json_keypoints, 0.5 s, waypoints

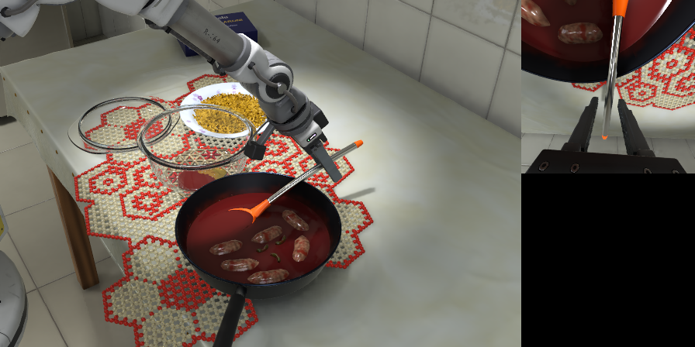R 563 398 77, 40 32 -86, -62 78 0, 35. Camera 601 -445 718, -14 77 -62, 98 18 0
{"arm": {"points": [515.0, 360.3, 179.9, 579.7, 376.7, 76.5, 545.6, 420.0, 76.7]}}

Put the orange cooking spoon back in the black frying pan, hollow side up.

{"arm": {"points": [488.7, 339.5, 255.2, 567.0, 338.6, 151.6, 505.5, 416.5, 152.0]}}
